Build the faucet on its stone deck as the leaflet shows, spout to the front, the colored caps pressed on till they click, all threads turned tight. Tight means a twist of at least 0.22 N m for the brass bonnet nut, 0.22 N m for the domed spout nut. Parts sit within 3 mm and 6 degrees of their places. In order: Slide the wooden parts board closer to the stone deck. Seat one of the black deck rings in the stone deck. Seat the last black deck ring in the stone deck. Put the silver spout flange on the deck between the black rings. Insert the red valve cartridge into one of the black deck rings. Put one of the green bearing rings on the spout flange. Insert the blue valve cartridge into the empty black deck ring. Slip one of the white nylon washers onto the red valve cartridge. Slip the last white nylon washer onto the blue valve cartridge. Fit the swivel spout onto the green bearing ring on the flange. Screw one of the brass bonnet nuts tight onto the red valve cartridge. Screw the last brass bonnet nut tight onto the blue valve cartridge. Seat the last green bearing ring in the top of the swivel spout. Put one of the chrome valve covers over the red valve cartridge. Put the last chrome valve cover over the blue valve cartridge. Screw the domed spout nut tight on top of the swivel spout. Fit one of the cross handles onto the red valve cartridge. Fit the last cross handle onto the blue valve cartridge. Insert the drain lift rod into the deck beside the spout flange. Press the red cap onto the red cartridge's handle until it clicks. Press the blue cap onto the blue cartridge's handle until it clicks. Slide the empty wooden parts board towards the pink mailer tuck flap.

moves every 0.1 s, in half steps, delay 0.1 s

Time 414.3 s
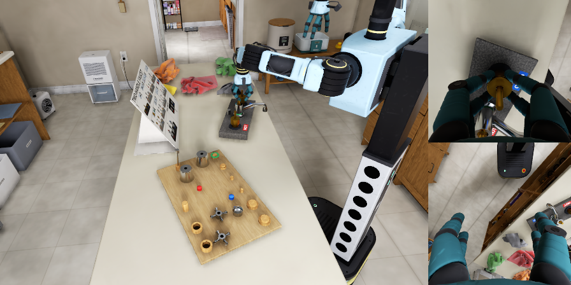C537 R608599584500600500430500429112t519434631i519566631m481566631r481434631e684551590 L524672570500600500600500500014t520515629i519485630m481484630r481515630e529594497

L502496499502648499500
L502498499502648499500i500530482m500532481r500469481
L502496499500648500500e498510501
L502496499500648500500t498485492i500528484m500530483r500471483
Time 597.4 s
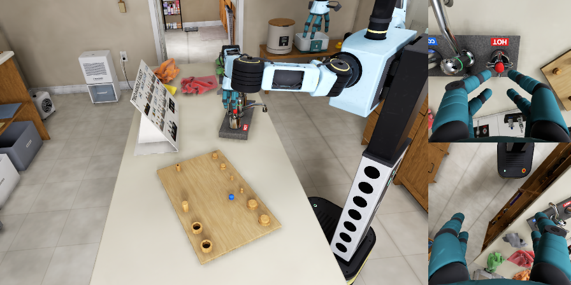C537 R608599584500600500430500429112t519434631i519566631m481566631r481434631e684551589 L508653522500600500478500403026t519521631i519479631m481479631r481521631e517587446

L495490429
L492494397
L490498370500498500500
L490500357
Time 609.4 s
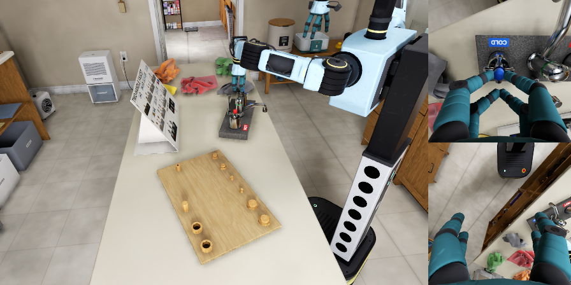C537 R608599585500600500430500429112t519434631i519566631m481566631r481434631e684550589 L520660571500600500478500403012t518512630i519485630m481495630r481505630e528591495

Lt500493498i500513495m500511495r500489495
Lt501500500i500501500m500499500r500499500
Lt500502500i500498500m500498500r500502500
Lt500504500i500496500m500496500r500504500
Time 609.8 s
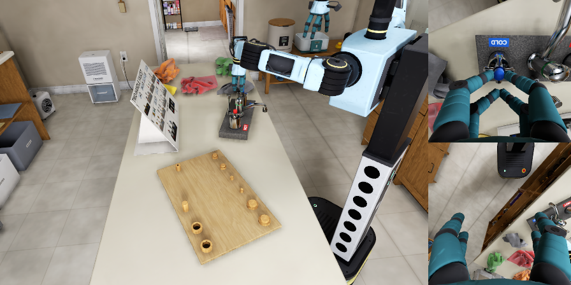C537 R608599585500600500430500429112t519434631i519566631m481566631r481434631e684550589 L520660571500600500478500403013t518513631i519484631m481494630r481506630e528591495

Lt500506500i500495500m500491500r500511500
Lt500506500i500495500m500490500r500511500
Lt500502500i500499500
Li500502500
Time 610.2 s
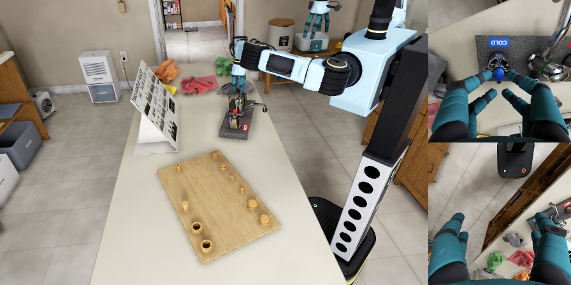C537 R608599585500600500430500429112t519434631i519566631m481566631r481434631e684550589 L520660571500600500478500403022t518518631i519480631m481488630r481512631e528591495

L500494497m500497500
L502486499r500501500
L500478500
L500476500
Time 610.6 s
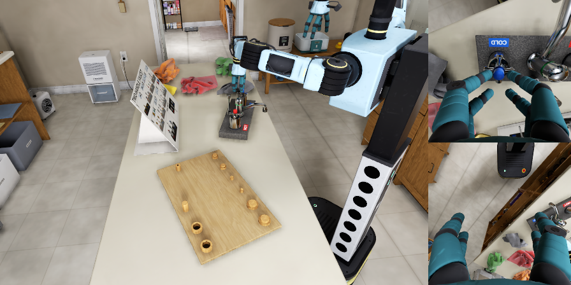C537 R608599585500600500430500429112t519434631i519566631m481566631r481434631e684550589 L520659571500600500478500403022t518519631i519481631m481481630r481518631e528591495

L500480500
hold
hold
L500496497
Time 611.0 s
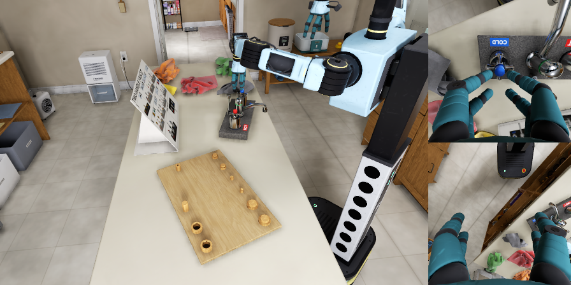C537 R608599585500600500430500429112t519434631i519566631m481566631r481434631e684550589 L520656571500600500478500403022t518519631i519481631m481481630r481518631e528590495

Lt500496500i500504500m500504500r500496500
hold
Li500504500
Lt500496500i500504500m500503500r500496500
Li500504500m500503500r500496500
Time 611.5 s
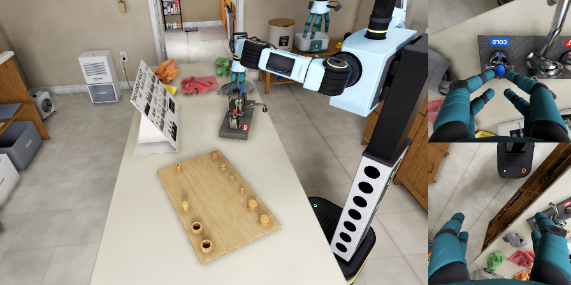C537 R608599585500600500430500429112t519434631i519566631m481566631r481434631e684550589 L520656571500600500478500403015t518515631i519484631m481484630r481515631e528590495

Lt500496500i500504500m500503500
Lt500496500i500504500m500503500r500496500
Li500504500m500503500r500496500
Lt500496500i500504500m500503500r500496500
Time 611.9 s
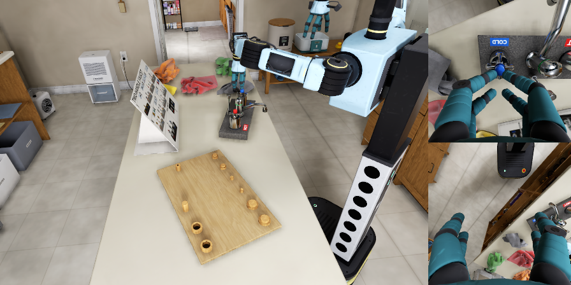C537 R608599585500600500430500429112t519434631i519566631m481566631r481434631e684550589 L520656571500600500478500403007t518511631i519489631m481487630r481511631e528590495

Lt500496500i500504500m500499500r500496500
Li500504500r500496500
Li500502500m500499500r500498500
L500502497t500497498i500506497m500507498r500495497
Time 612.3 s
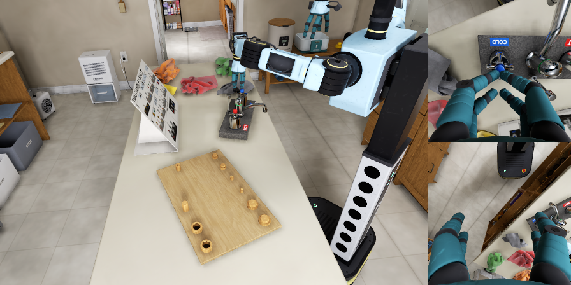C537 R608599585500600500430500429112t519434631i519566631m481566631r481434631e684550589 L520656571500600500478500403000t518507631i519492631m481488630r481507631e528590495

L500508497t500491496i500514493m500516494r500487494
L500514497t500486492i500522487m500523489r500480488
L500516497t500492497i500513494m500512495r500489495
L500516497t500499500i500503499m500501500r500499500
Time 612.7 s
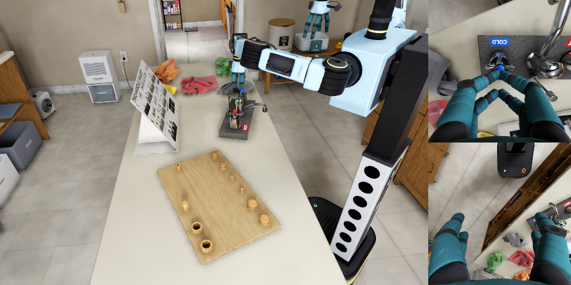C537 R608599585500600500430500429112t519434631i519566631m481566631r481434631e684550589 L520657571500600500478500403000t518505630i519494630m481493629r481504629e528590496

L500522497t500497499i500506497m500505498r500496498
L500524497
L502522499500500500500
hold
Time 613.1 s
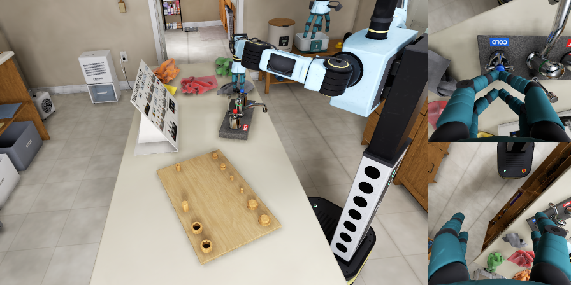C537 R608599584500600500430500429112t519434631i519566631m481566631r481434631e684550589 L520657571500600500478500403000t518505629i519493630m481492630r481504630e529591496

hold
L499512498
L499504498
L499498498
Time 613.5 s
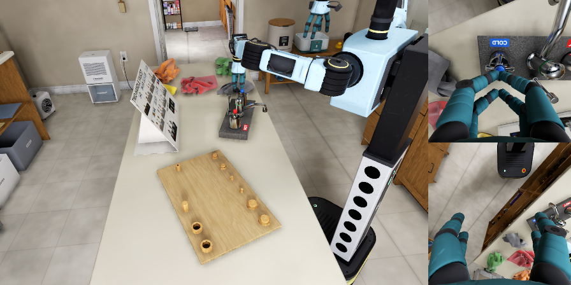C537 R608599584500600500430500429112t519434631i519566631m481566631r481434631e684550589 L520657571501600500478500403000t518505629i519493630m481492630r481504630e529591496

L500492497t501498500m500505498
L500490497t500502501i500503499m500501499r500500499
Lt500509501i500493500m500493500r500509500
Lt500514501i500487501m500488501r500515501
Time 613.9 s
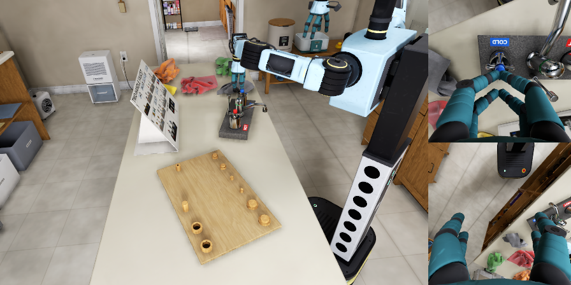C537 R608599585500600500430500429112t519434631i519566631m481566631r481434631e684551589 L519656571500600500478500403000t518506630i519493630m481492630r481505630e528591496

Li500487501r500514502
Lr500510501
Lt500503500
hold
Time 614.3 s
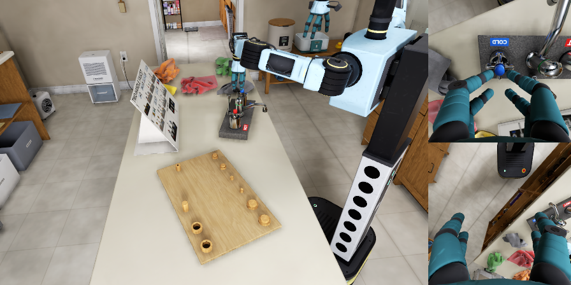C537 R608599584500600500430500429112t519434631i519566631m481566631r481434631e684550589 L520656571500600500478500403022t518519631i519481631m481481631r481518631e528590495

L502502499m500499500
L503508497
L502518496
L502524496
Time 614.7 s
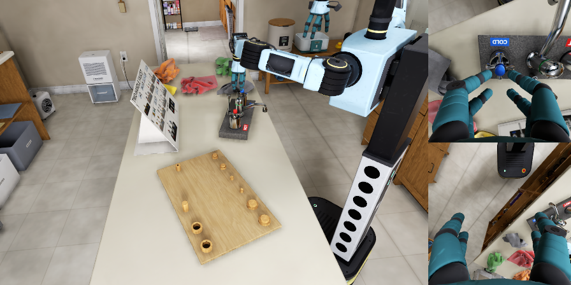C537 R608599585500600500430500429112t519434631i519566631m481566631r481434631e684550589 L520656571500600500478500403025t518520631i519480631m481480631r481521631e528590495

L500526497e504508505
L500518497
hold
hold
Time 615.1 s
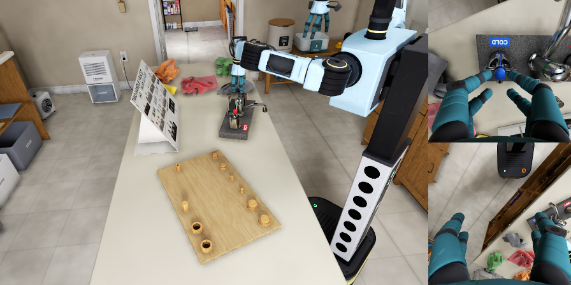C537 R608599585500600500430500429112t519434631i519566631m481566631r481434631e684551589 L520660571500600500478500403025t518521631i519480631m481480631r481521631e528592496

Lt500495500i500505500m500505500r500495500
hold
Lt500495500i500505500
Lt500495500i500505500m500505500r500495500
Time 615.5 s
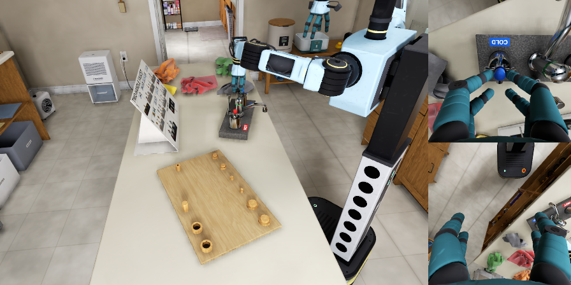C537 R608599585500600500430500429112t519434631i519566631m481566631r481434631e684551589 L520660571500600500478500403018t518517631i519483631m481482631r481518631e528592496

Lt500499500i500501500m500505500r500495500
hold
Lt500501499m500505500r500495500
Lm500505500r500495500
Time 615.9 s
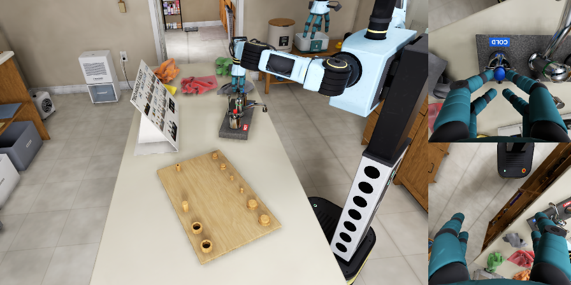C537 R608599585500600500430500429112t519434631i519566631m481566631r481434631e684551589 L520660571500600500478500403016t518516631i519483632m481488631r481512631e528592496

hold
Lm500505500r500495500
Lt500501500m500504500r500495500
Lt500496499i500508497m500506497r500494497
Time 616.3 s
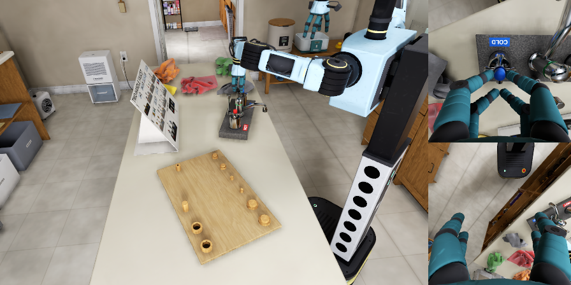C537 R608599585500600500430500429112t519434631i519566631m481566631r481434631e684551589 L520660571500600500478500403017t518517631i519484631m481493631r481507631e528592496

Lt500488495i500520491m500517490r500484490
Lt500481491i500530484m500526482r500474482
Lt500481491i500530483m500527482r500473482
L500496497
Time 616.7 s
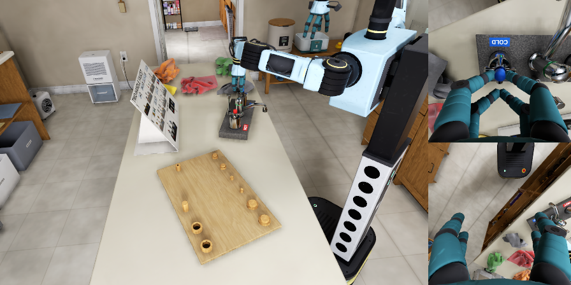C537 R608599585500600500430500429112t519434631i519566631m481566631r481434631e684551589 L520660571500600500478500403011t518514629i519487630m481495630r481505630e528592496

L500494497
hold
hold
hold
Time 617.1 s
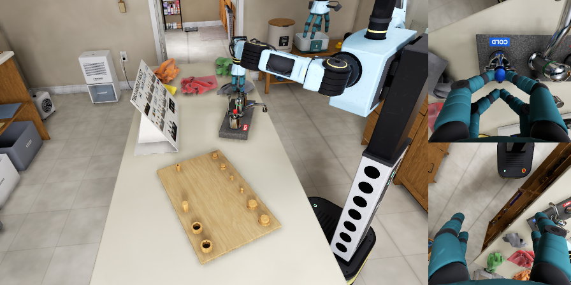C537 R608599585500600500430500429112t519434631i519566631m481566631r481434631e684551589 L520660571500600500478500403011t518514629i519487630m481495630r481505630e528591496

hold
L502492496
L502486496
L500482497
L502480499
L502484499
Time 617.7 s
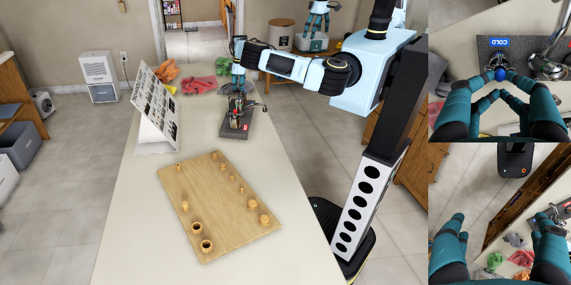C537 R608599585500600500430500429112t519434631i519566631m481566631r481434631e684551589 L520659571500600500478500403011t518514629i519487630m481495630r481505630e528591495

L502488499
hold
L500496497
hold
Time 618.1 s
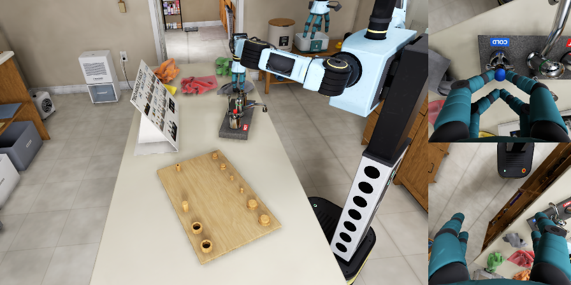C537 R608599585500600500430500429112t519434631i519566631m481566631r481434631e684551589 L520656571500600500478500403011t518514629i519487630m481495630r481505630e528590495

hold
L502506496
L503514497
L503520497
L503522497
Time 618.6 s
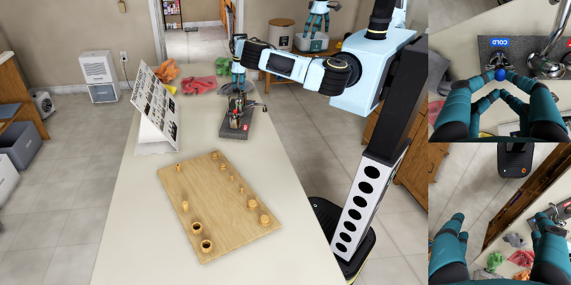C537 R608599585500600500430500429112t519434631i519566631m481566631r481434631e684551589 L520657571500600500478500403011t518514629i519487630m481495630r481505630e528590495

L502516499
hold
L500504497
hold
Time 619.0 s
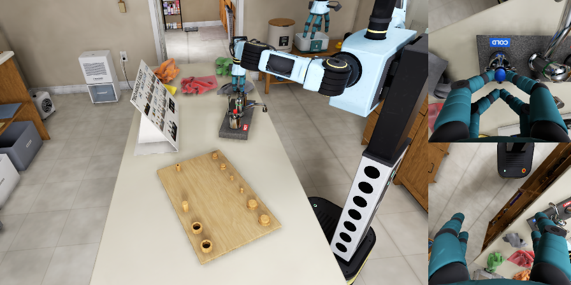C537 R608599585500600500430500429112t519434631i519566631m481566631r481434631e684551589 L520660571500600500478500403011t518514629i519487630m481495630r481505630e528592496

hold
hold
Lt500491497i500516493m500514493r500486493
Lt500499500i500499500m500499500r500499500
Lt500502500i500498500m500498500r500502500
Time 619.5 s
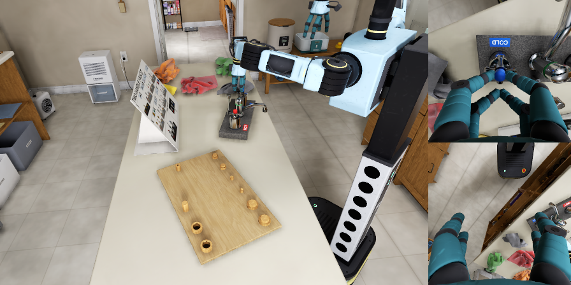C537 R608599585500600500430500429112t519434631i519566631m481566631r481434631e684551589 L520660571500600500478500403011t518514629i519487630m481495630r481505630e528592496

Lt500504500i500496500m500496500r500504500
hold
hold
Lm500491500r500508500
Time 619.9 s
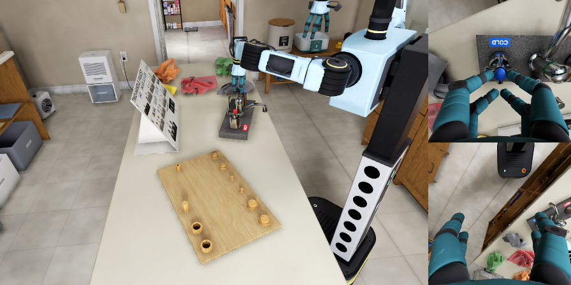C537 R608599585500600500430500429112t519434631i519566631m481566631r481434631e684551589 L520660571500600500478500403019t518518630i519483631m481491630r481509630e528592496

Lt500499501m500491501r500509501
L500494497t500500501i500499500
L500484497m500496501
L500476497
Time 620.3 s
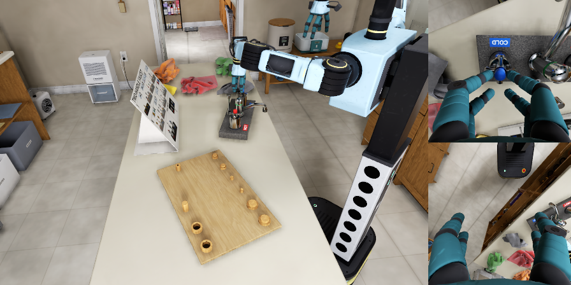C537 R608599585500600500430500429112t519434631i519566631m481566631r481434631e684551589 L520660571500600500478500403020t518518631i519482631m481483631r481517631e528592496

L500472497m500498500r500502500
L500476497
Lr500501500
L499490498
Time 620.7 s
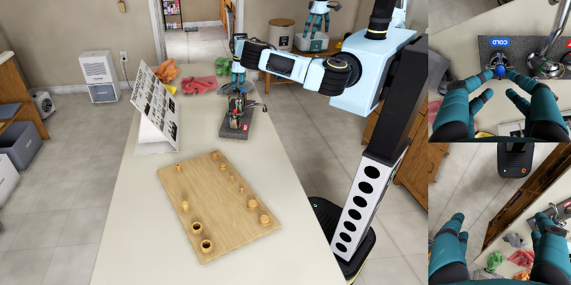C537 R608599585500600500430500429112t519434631i519566631m481566631r481434631e684551589 L520656571500600500478500403021t518518631i519481631m481481631r481519631e528590495

hold
L500498497t500496500i500504500m500505500r500495500
hold
Lt500496500m500505500r500495500
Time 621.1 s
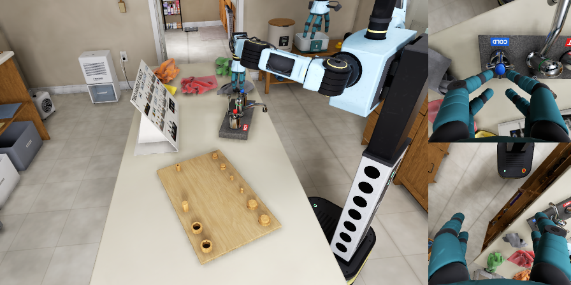C537 R608599585500600500430500429112t519434631i519566631m481566631r481434631e684551589 L520655571500600500478500403018t518517631i519483631m481483631r481517631e528590496

Lt500496500i500504500m500505500r500495500
Lt500496500i500504500m500505500r500495500
Lt500496500i500504500m500505500r500495500
Lt500496500i500504500m500505500r500495500
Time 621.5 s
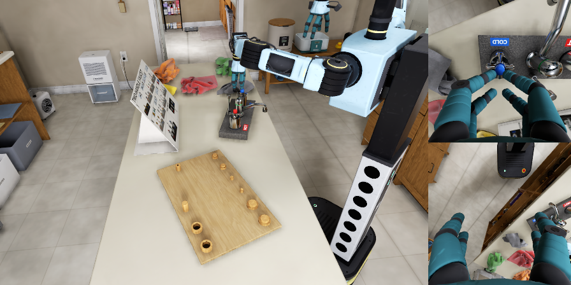C537 R608599585500600500430500429112t519434631i519566631m481566631r481434631e684551589 L520656571500600500478500403008t518512631i519487631m481488631r481511631e528590495

Lt500496500i500504500m500505500r500495500
Lt500496500i500504500m500505500r500495500
Lt500495500i500504500m500504500r500496500
L500502497i500504500
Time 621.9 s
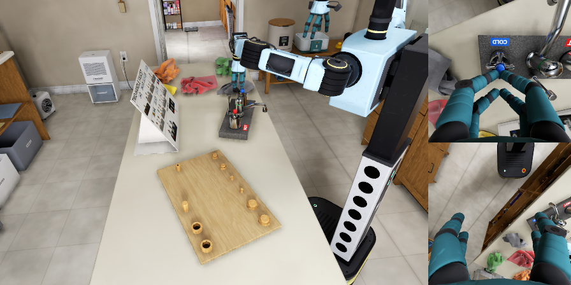C537 R608599585500600500430500429112t519434631i519566631m481566631r481434631e684551589 L520656571500600500478500403000t518507631i519492631m481493631r481507631e528590495

L500506497t500498499i500502499m500504498r500496498
L500512497t500497498i500506498m500508497r500492497
L500514497
L502516499
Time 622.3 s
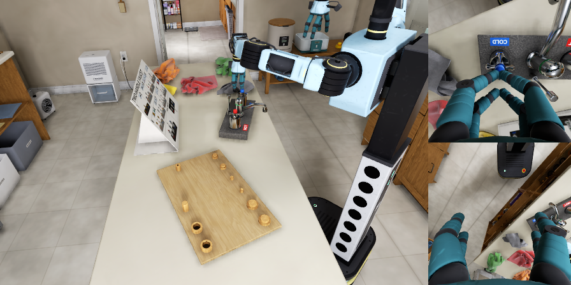C537 R608599585500600500430500429112t519434631i519566631m481566631r481434631e684551589 L519657571500600500478500403000t518506631i519493631m481494632r481506632e528590495

L502518499t500494498i500508497m500511496r500490496
L502522499m500511495
L502528499
L502530499
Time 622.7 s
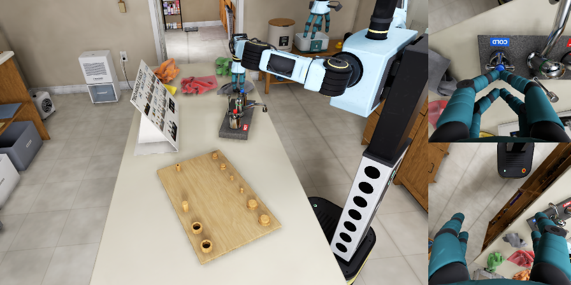C537 R608599584500600500430500429112t519434631i519566631m481566631r481434631e684551589 L520657571500600500478500403000t518506631i519493631m481494632r481506632e528591496

hold
hold
hold
L502516499
L502506499e500494500
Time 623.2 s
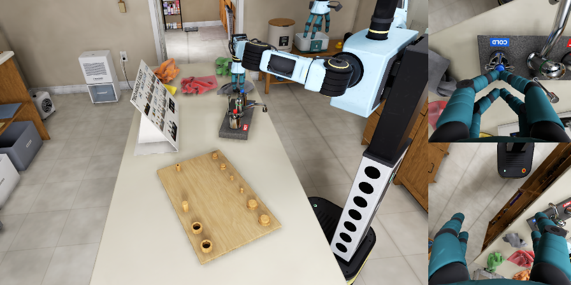C537 R608599584500600500430500429112t519434631i519566631m481566631r481434631e684551589 L519657571501600500478501403000t518506631i519493631m481495632r481506632e529592496

L502496499e500488500
L502490499m500510495r500490495
L502488499t500499499i500503498m500504497r500496497
Lt500508500i500493500m500493499r500506499
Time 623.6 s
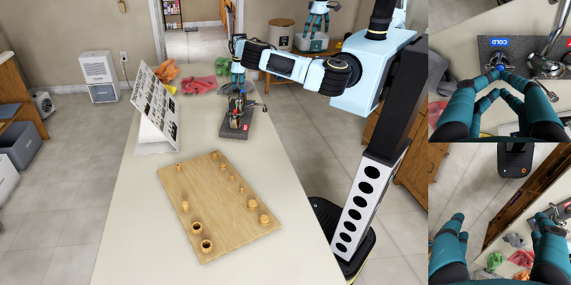C537 R608599585500600500430500429112t519434631i519566631m481566631r481434631e684551589 L519657571501600500477500403000t518506631i519494631m481495632r481506632e529590496

Lt500514500i500487500m500486499r500514499
Lt500513501i500487501m500486500
Lt500508500r500510500
hold
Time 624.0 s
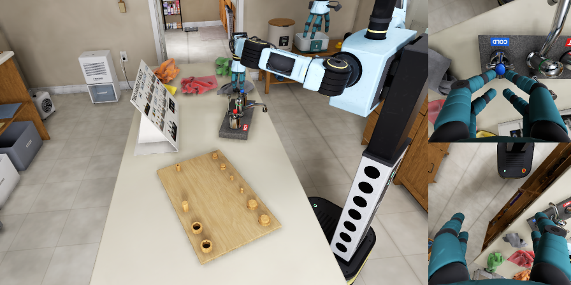C537 R608599585500600500430500429112t519434631i519566631m481566631r481434631e684551589 L520656571500600500478500403017t518517631i519484631m481484631r481516631e528589496

Li500498500
hold
L503508497
L502518496
L502524496
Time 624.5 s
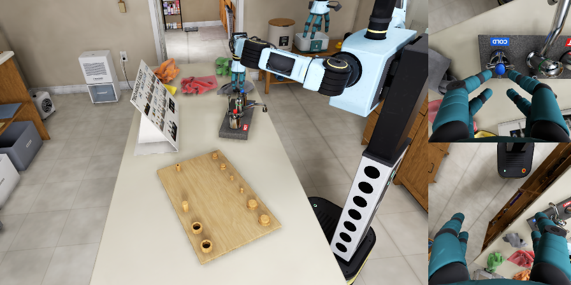C537 R608599585500600500430500429112t519434631i519566631m481566631r481434631e684551589 L519656571500600500478500403025t518520631i519480631m481479631r481520631e528590496

L500524497
L500518497
hold
hold
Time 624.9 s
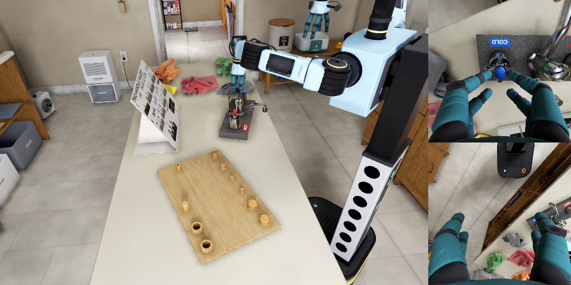C537 R608599585500600500430500429112t519434631i519566631m481566631r481434631e684551589 L520659571500600500478500403025t518520631i519480631m481479631r481520631e528591496

Lt500495500i500505500m500505500r500495500
hold
Li500505500m500505500
Lt500495500i500505500m500505500r500495500
